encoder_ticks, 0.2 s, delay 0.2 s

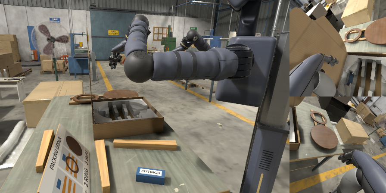R joints 70 63 -44 133 68 -99 58, 448 -248 266, 0 0 -100, 100 0 0, 96, tips 15 -12 123, 21 106 124, 4 106 125, -13 107 122, -28 104 102. L joints 85 45 -59 109 63 -97 54, 555 191 297, 0 0 -100, -100 1 0, 96, tips 15 11 123, 24 -103 125, 6 -104 125, -10 -40 66, -22 -39 62. Torso joints 681. Base. Camera 44 923 428, 44 -85 -30, -88 -47 3
2846,2768,1545,3559,2826,918,2708,96,15,-12,123,21,106,124,4,106,125,-13,107,122,-28,104,102,3016,2565,1375,3293,2766,942,2661,96,15,11,123,24,-103,125,6,-104,125,-10,-40,66,-22,-39,62,681,0,0,2048

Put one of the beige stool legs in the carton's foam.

2846,2769,1546,3559,2826,919,2707,96,15,-12,123,21,106,124,4,106,125,-13,107,122,-28,104,102,2991,2661,1431,3350,2882,985,2512,58,15,-12,124,24,-79,125,6,-83,125,-10,-40,66,-21,-39,60,681,0,0,2048
